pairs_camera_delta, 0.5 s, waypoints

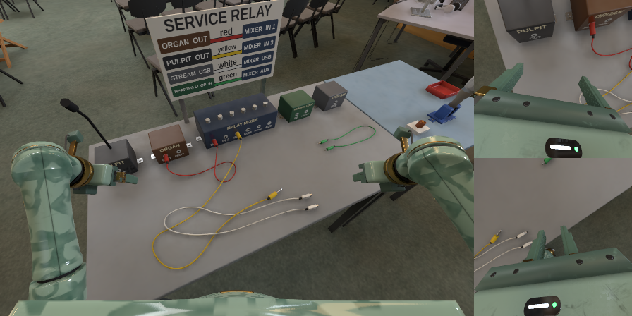R 356 55 558, 1 23 97, 100 -2 -1, 31. L -354 62 567, 0 23 97, 100 1 0, 110. Base. Head 0 52. Camera 618, 0 -61 -79

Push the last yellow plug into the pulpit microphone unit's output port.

R: position x=+0 y=+0 z=+0 rotation rx=+0.0 ry=+0.1 rz=+0.0 | L: position x=+0 y=+0 z=+0 rotation rx=+0.1 ry=+0.1 rz=+0.0 | base forward=-1 left=+2 turn_left=-6.4
